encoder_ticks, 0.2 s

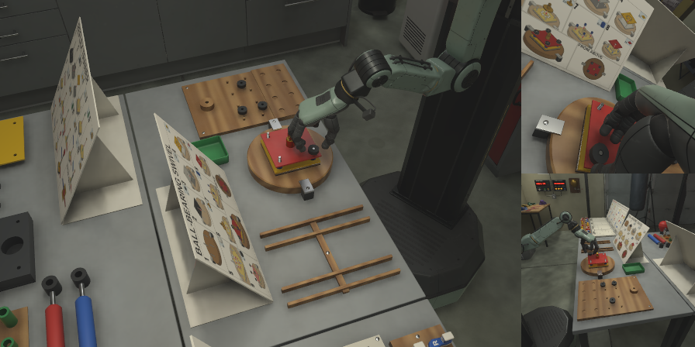R joints 17 -7 126 -19 -87 29, 468 -171 89, 1 0 -100, 64 -77 1, 41, tips 19 26 148, 31 86 150, 8 86 150, -13 48 79. Torso joints 710. Base. Camera 1275 382 1071, -49 -45 -75, -67 75 -2
2240,1970,3482,1831,1062,2374,41,19,26,148,31,86,150,8,86,150,-13,48,79,710,0,0,2048

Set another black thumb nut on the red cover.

2297,1995,3512,1882,1032,2284,40,19,26,148,31,85,150,8,86,149,-13,48,80,710,0,0,2048
